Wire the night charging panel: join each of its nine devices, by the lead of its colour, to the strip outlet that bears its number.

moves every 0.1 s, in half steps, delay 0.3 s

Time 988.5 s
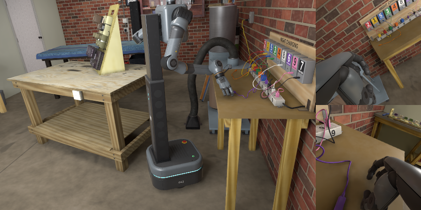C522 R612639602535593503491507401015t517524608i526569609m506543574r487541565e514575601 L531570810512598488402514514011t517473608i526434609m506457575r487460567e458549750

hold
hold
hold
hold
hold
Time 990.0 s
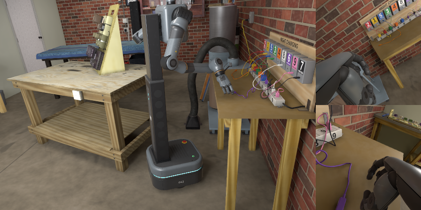C522 R613635603535593503491507401014t517525608i526567609m506543575r487540567e513575601 L531570810512598488402514514011t517473608i526434609m506457575r487460567e458549750

R515480517
R510488511
R504494505
hold
hold
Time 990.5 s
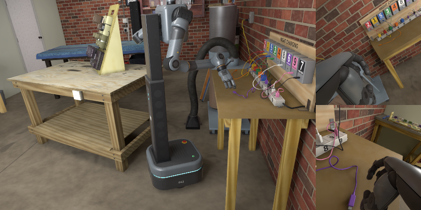C522 R617628609535594503491507401014t517525608i526567609m506543575r487540567e517577604 L531570810512598488402514514011t517473608i526434609m506457575r487460567e458549750

hold
R500494500501496502500i500499500e500496487
R500488500503490501500t501506498i500494498m500500498r500500498e495494480
R500480496505480502500t500501499i500498499m500501500r500501500
R499476494508472503500t501507498i500493498m500500498r500501498
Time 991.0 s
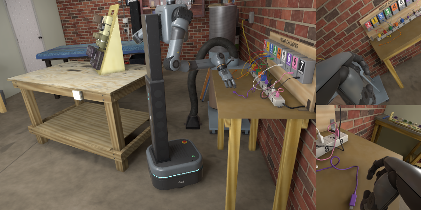C522 R617627609535594504492507401014t517525608i526567609m506543575r487540567e518577604 L531570810512598488402514514011t517473608i526434609m506457575r487460567e458549750

R497474495510462502500t499499501i500502502m500500501r500500501
R497476495512452501500
R496484495512444501500e470448428
R496490495513440498500t500498500i500502500e473440422
R495496494511438495500e474434424
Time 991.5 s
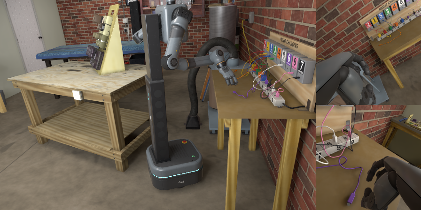C522 R617622609531593518517514402007t518529607i525563608m506544574r487540566e514574596 L531570810512598488402514514011t517473608i526434609m506457575r487460567e458549750

R495502494509436491500e481430429
R498506496507438488500e494430432
R503512496506440484500
R506522499504440480500
R511528499503444479500
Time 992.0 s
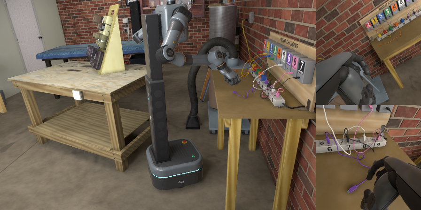C522 R616620608516589542572519433012t517527607i526566609m506544575r487540567e507554573 L531570810512598488402514514011t517473608i526434609m506457575r487460567e458549750

R512530501502454481500
R513528500501464484500
R509522500501474488500
R506514499500484491500
R503508501
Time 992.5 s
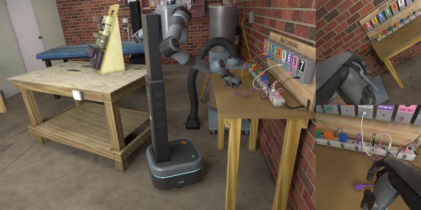C522 R618627609509586550597505475012t517527607i526566609m506544575r487540567e515545562 L531570810512598488402514514011t517473608i526434609m506457575r487460567e458549750

hold
R500500500500500500500
hold
hold
R505506502
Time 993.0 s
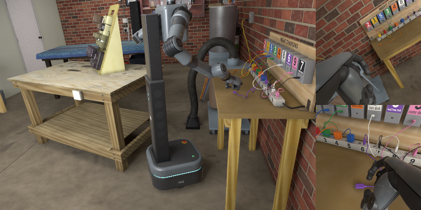C522 R619629609508586550598501482012t517527607i526566609m506544575r487540567e518545562 L531570810512598488402514514011t517473608i526434609m506457575r487460567e458549750

R511514504
R516526506501498497500
R520534506
R520534506501498497500
R515530504
R508524503
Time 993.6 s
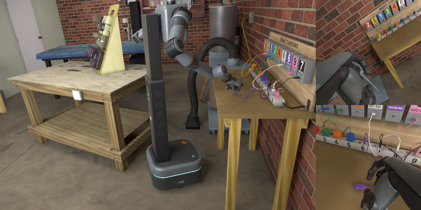C522 R622633610509586551598500483012t517527607i526566609m506544575r487540567e521550563 L531570810512598488402514514011t517473608i526434609m506457575r487460567e458549750

R503520501
R500514500
R500508500
hold
hold
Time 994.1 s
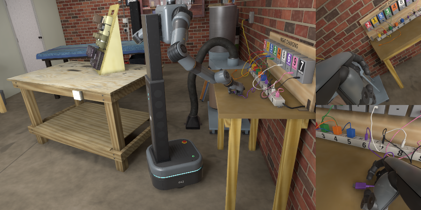C522 R625640611509585551599499483012t517527607i526566609m506544575r487540567e523554566 L531570810512598488402514514011t517473608i526434609m506457575r487460567e458549750

R500504500t500502501i500498500
Rt500504500i500495500
hold
R500506500t499504500i499495500
Ri499495500
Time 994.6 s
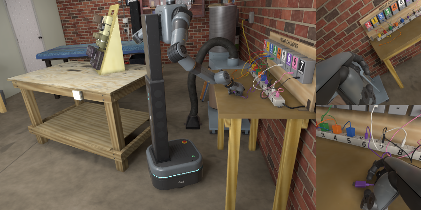C522 R625640611510586551599499483011t518527607i526566609m506544575r487540567e523554566 L531570810512598488402514514011t517473608i526434609m506457575r487460567e458549750

Ri499495500
Rt499502500i499495500
R500504500502500499500t499503501i499495500
Ri499495500
Rt500501499i500497498
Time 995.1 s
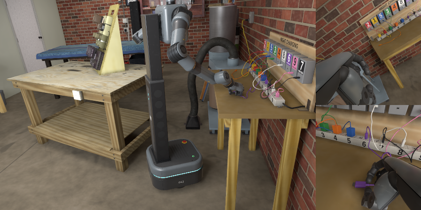C522 R625640611510586551599499483003t518531607i525558609m506544575r487540567e523555566 L531570810512598488402514514011t517473608i526434609m506457575r487460567e458549750

Rt501507497i500493495m500500498r500500498
Rt501511495i499489492m500500497r500500497
R499506498t501512495i499488493
Rm500500497r500500497
R499508498m500500497r500500497
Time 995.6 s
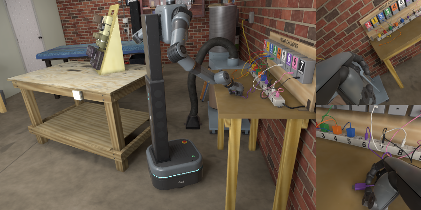C522 R625640611510585551599499483001t517532607i525555610m506544574r487540566e523555566 L531570810512598488402514514011t517473608i526434609m506457575r487460567e458549750

R499510498m500500497
R499512498m500500497r500500497
hold
Rm500500497r500500497
hold
